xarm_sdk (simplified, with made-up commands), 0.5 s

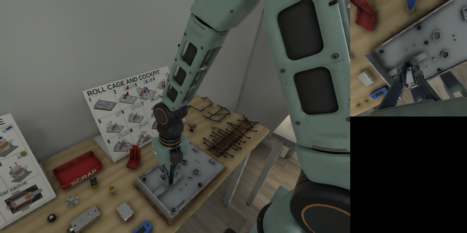R 376 24 52, -1 0 -100, -26 -97 0, 13. Base. Camera 99 294 596, 57 -58 -59, -69 -72 4
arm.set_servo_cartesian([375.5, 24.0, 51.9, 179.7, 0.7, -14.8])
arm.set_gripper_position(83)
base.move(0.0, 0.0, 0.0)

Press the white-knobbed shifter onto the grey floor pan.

arm.set_servo_cartesian([375.8, 23.9, 47.5, 179.7, 0.7, -14.8])
arm.set_gripper_position(0)
